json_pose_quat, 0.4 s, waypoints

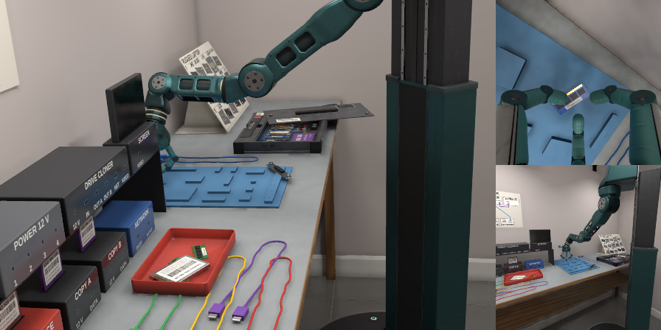R 560 -330 33, 11 -23 -97, -56 -81 13, 38, tips 0 -27 136, 24 14 137, -24 14 137. Base. Camera 999 1329 602, -38 -87 -31, -90 42 -6
{"arm": {"position": [0.560, -0.330, 0.033], "rotation": [0.097, 0.949, -0.288, 0.086], "gripper": 0.038, "thumb": [0.000, -0.027, 0.136], "index": [0.024, 0.014, 0.137], "middle": [-0.024, 0.014, 0.137]}, "base": [0.000, 0.000, 0.000]}

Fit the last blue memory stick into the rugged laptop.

{"arm": {"position": [0.557, -0.330, 0.009], "rotation": [0.103, 0.948, -0.289, 0.081], "gripper": 0.039, "index": [0.024, 0.014, 0.136], "middle": [-0.024, 0.014, 0.136]}}
